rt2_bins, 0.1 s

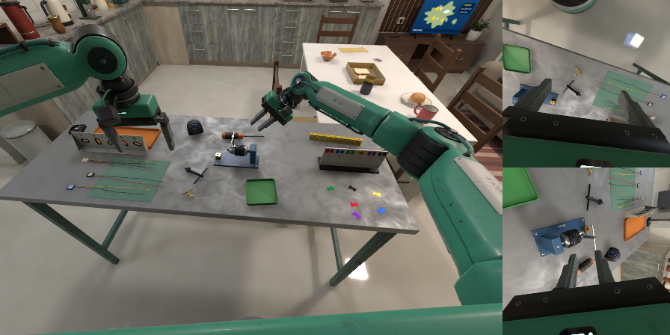R 762 -61 197, 8 69 -72, 9 72 69, 28. L 531 229 317, 0 0 -100, 0 100 0, 110. Camera 136 -4 659, 67 -4 -74, -5 -100 0

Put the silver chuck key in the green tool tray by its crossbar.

0 135 139 119 138 127 128 190 128 128 128 128 128 128 0
